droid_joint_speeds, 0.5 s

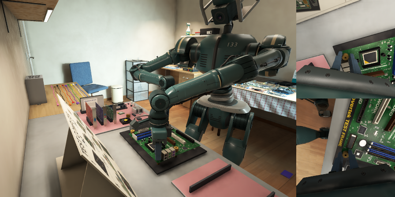R joints 56 47 -80 126 -118 91 -28, 326 -152 56, 0 1 -100, 97 25 0, 19. L joints 86 -8 -118 37 -70 71 -4, 574 -7 56, -1 1 -100, -72 -69 0, 23. Torso joints 418. Base. Camera 1000 319 443, -71 -63 -31, -66 75 1

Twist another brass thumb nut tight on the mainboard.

[-0.23, -0.06, 0.26, -0.01, -0.08, 0.17, 2.14, 0.89, 0.03, -0.01, -0.10, 0.00, 0.11, -0.03, 0.45, 0.89, 0.000, 0.000, 0.000, 0.000]
